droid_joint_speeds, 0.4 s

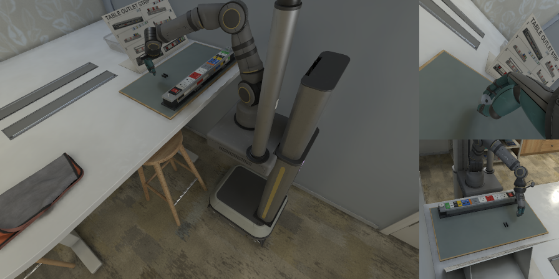R joints 17 18 41 97 -48 48 65, 546 101 1082, 0 0 -100, 95 -32 0, 20, tips 13 22 104, 17 53 105, 3 54 105. Torso joints 585. Base. Camera -219 618 1607, 42 -48 -77, -80 -59 -6

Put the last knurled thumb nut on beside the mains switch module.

[0.20, -1.02, 0.07, 0.83, 1.52, -0.58, -1.56, 0.94, 0.000, 0.002, 0.000, 0.000, 0.000, 0.000, 0.000, 0.000, 0.000, 0.000, 0.000, 0.000, 0.000]
